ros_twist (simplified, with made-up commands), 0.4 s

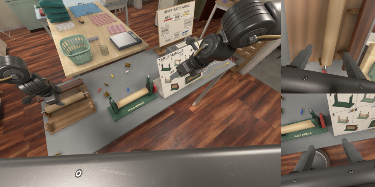R 483 -202 309, 37 21 -91, 50 -86 0, 64. L 474 454 149, 27 16 -95, 86 40 31, 72. Base. Camera 121 -2 692, 56 -3 -83, -5 -100 0

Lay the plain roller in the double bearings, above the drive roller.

right_twist: {linear: {x: 0.000, y: 0.000, z: 0.000}, angular: {x: 0.00, y: 0.00, z: 0.00}}
right_gripper: {position: 0.064}
left_twist: {linear: {x: 0.002, y: 0.029, z: -0.013}, angular: {x: -0.05, y: 0.00, z: 0.12}}
left_gripper: {position: 0.072}
cmd_vel: {linear: {x: 0.000, y: 0.000}, angular: {z: 0.000}}
